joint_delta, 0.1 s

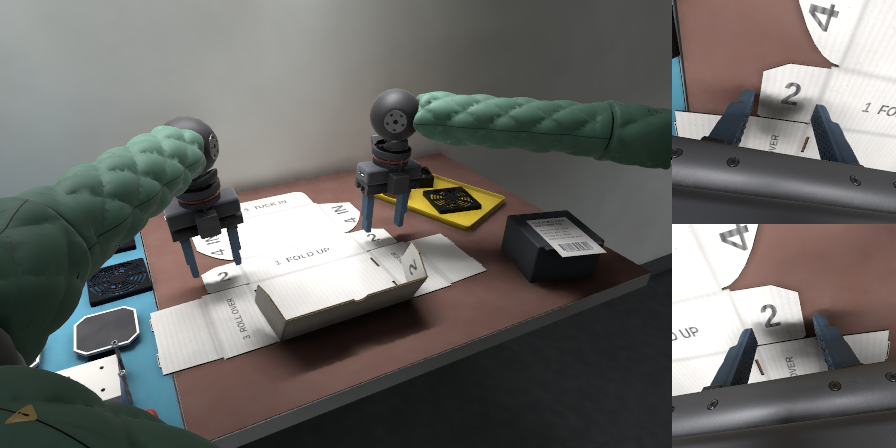R joints 94 15 -89 73 95 -89 58, 904 81 858, 0 7 -100, 1 -100 -7, 60. L joints 109 49 -113 81 107 -81 29, 902 403 858, 0 -7 -100, 0 -100 7, 60. Torso joints 463. Base. Camera 218 493 1317, 79 -36 -50, -42 -91 0

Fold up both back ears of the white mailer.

R496498499498497503499500 L496500500500498504500500 B500500500
